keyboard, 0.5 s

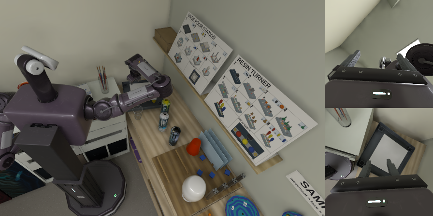R -123 926 985, -12 92 37, 65 -21 73, 46. L -622 745 710, 0 -100 0, -33 0 -94, 110. Base. Camera 1174, 7 78 63, 100 -9 0

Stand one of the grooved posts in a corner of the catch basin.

R> a2 L> a2 B 0 -14 -3.9
